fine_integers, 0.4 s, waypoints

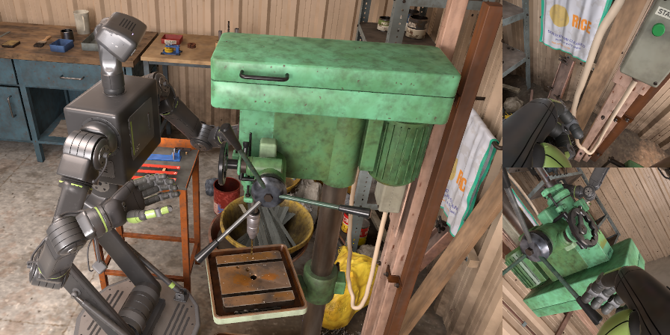R 353 -406 1237, 94 19 27, -16 98 -12, 60, tips 15 9 124, 21 84 125, 4 84 125, -12 85 122, -27 87 109. L 591 221 945, 44 -60 -66, -69 -70 18, 36, tips 16 -8 121, 16 -76 108, 7 -44 74, -10 -40 66, -22 -39 59. Base. Camera 689 -1181 1864, -17 82 -54, 97 23 4
35297,-40591,123693,-2106,12776,630,5962,1488,948,12426,2070,8375,12510,410,8445,12548,-1224,8466,12186,-2738,8664,10917,59090,22078,94510,23622,-8568,9371,3648,1570,-828,12080,1606,-7569,10832,667,-4383,7381,-997,-4017,6611,-2154,-3857,5936,0,0,0

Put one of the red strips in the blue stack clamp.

35326,-40614,123693,-2104,12779,627,5979,1495,989,12420,2093,8340,12498,391,8378,12521,-1217,8412,12176,-2726,8662,10918,50285,27491,89124,26662,-7759,5868,1787,1618,-2287,10658,1689,-6805,10768,668,-4384,7392,-999,-4016,6616,-2119,-3844,5937,19,-7,-4
